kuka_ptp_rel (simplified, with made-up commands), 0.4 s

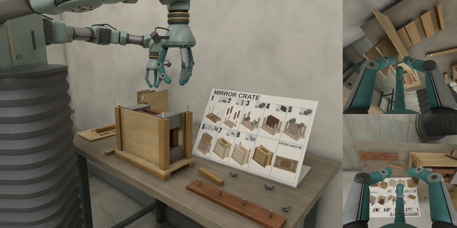R joints 101 17 -93 68 -119 115 83, 596 -92 1160, 0 0 -100, -34 94 0, 41, tips 0 -28 146, 25 14 146, -25 14 147. L joints 90 71 -100 58 -117 100 -79, 451 648 1027, -3 2 -100, 81 -59 -3, 18, tips 0 17 147, 15 -9 146, -14 -9 147. Torso joints 482. Base. Camera 603 -849 1261, -4 96 -26, 100 4 -1

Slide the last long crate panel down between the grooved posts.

R: PTP_REL {A1 0.00, A2 -0.04, A3 -0.01, A4 -0.05, A5 0.00, A6 0.01, A7 -0.01}
R: GRIP(40.7)
L: PTP_REL {A1 -2.48, A2 -0.14, A3 0.57, A4 -0.34, A5 1.41, A6 -2.54, A7 0.93}
L: GRIP(23.9)
L: SET_thumb({thumb_x 0.0, thumb_y 3.0, thumb_z 0.0})
L: SET_index({index_x 2.7, index_y -0.9, index_z -0.1})
L: SET_middle({middle_x -3.0, middle_y -1.2, middle_z 0.8})
